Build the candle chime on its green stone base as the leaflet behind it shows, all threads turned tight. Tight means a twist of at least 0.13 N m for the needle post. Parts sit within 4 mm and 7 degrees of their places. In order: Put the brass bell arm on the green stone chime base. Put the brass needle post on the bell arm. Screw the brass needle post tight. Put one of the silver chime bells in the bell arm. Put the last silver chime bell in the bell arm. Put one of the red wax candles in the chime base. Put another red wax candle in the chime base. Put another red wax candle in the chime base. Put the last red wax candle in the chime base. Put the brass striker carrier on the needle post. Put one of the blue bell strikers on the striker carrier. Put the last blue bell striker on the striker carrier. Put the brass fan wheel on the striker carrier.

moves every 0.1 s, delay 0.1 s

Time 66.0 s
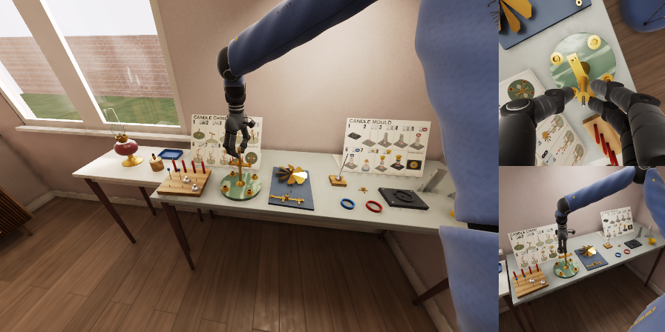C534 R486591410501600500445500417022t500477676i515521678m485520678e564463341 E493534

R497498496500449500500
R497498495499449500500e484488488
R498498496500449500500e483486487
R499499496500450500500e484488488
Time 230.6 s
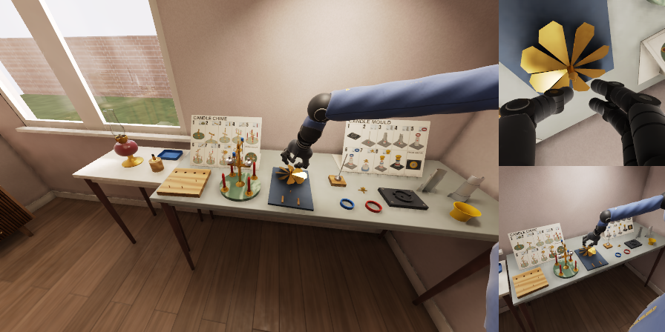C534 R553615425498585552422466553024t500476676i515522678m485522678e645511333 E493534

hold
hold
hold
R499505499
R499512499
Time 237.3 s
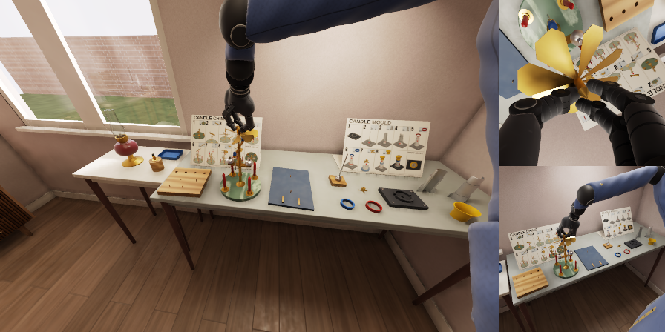C534 R488562409493585552421464549001t500486676i515516678m485501675e594467337 E493534

R499502498500504504500
R499502498500503502500
R499503498500502501500
R499503499i500486494
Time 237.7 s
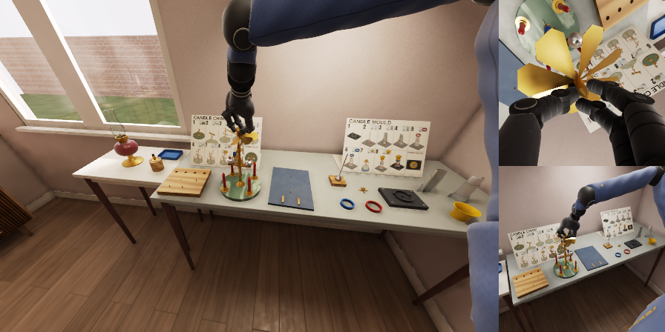C534 R488563409492585552426460554001t500486676i515516678m485501675e595469338 E493534

R500504499
R500504498e501502502
R499504498e500502501
R498503498
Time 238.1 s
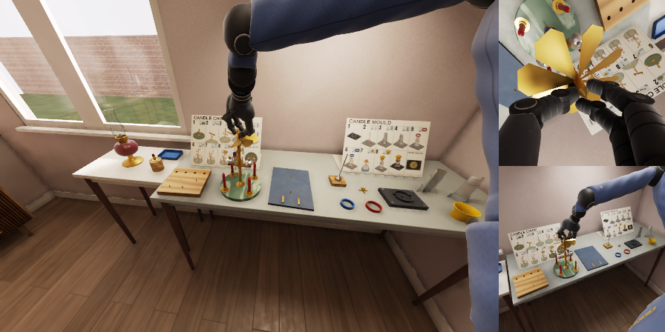C534 R488566409492585552426460554001t500485676i515516678m485501675e595469339 E493534

R499503499
R499503499
R499502499
hold
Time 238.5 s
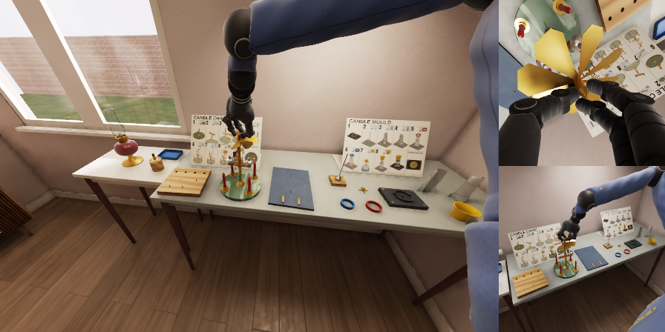C534 R488568409492585552426460554001t500485676i515516678m485501675e595470340 E493534

hold
Rt500506498i500489496
Rt500502499i500496499
Rt500499500i500501500m500501500
Rt500498500i500502500m500503500
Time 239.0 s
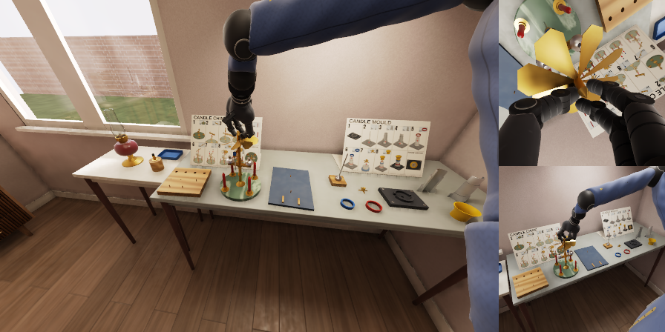C534 R488568409492585552426460554002t500485677i515516679m485501675e595470340 E493534

Rt500497499i500503499m500504500
Rt500496499i500504499m500505500
Rt500488499i500512499m500519502
Rt500481500i500518500m500528503
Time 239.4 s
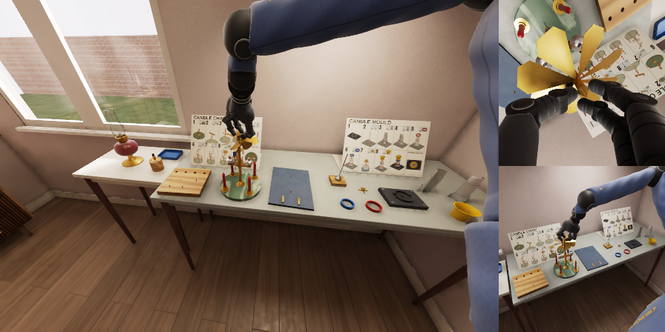C534 R488568409492585552426460554008t500481676i515519678m485505675e595470340 E493534

Rt500476501i500524500m500530503
Rt500481500i500519500m500527501
Rt500487500i500511500
Rt500494500m500510500
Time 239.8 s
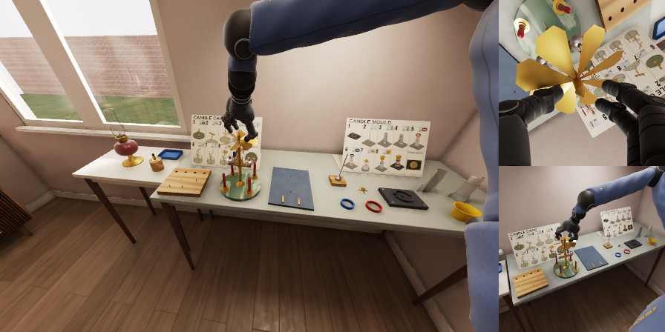C534 R488568409492585552426460554058t500458677i515541678m485535678e595470340 E493534

Rt500497500
hold
hold
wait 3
R499498499
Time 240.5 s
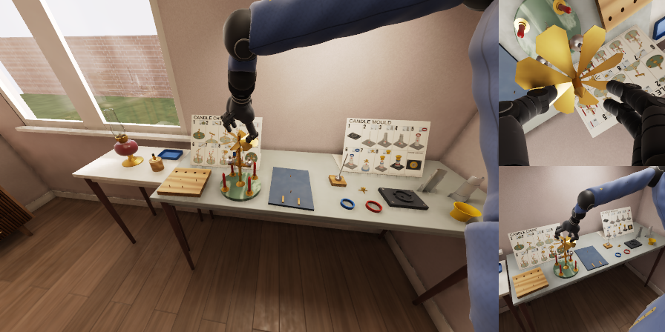C534 R488568409492585552426460554071t500452676i515545678m485545678e595470340 E493534

R499493499
R499486498t500500501
R499478498t500501500
R498472496e501489491
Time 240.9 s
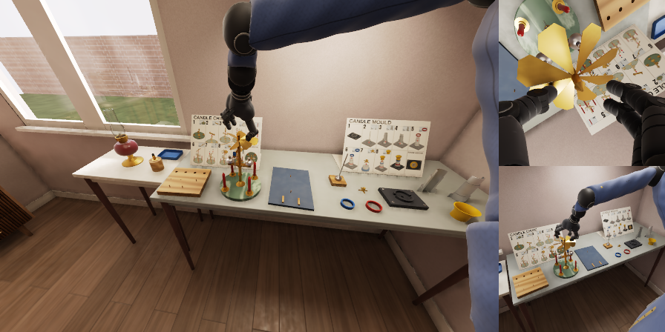C534 R488564409492585552426460554071t500452677i515545678m485545678e595469339 E493534

R494467490e497485488
R488466483e493482486
R483468477e486472478
R481473473e483470475
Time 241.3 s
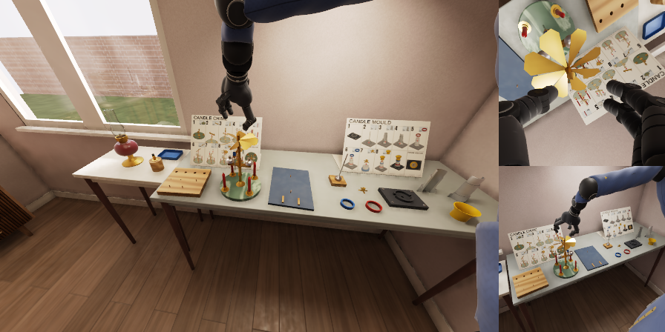C534 R485551404492585552426460554070t500453676i515545678m485545678e594462333 E493534

R481480473e487480483
R484488476e490490492
R488496482
R492500487
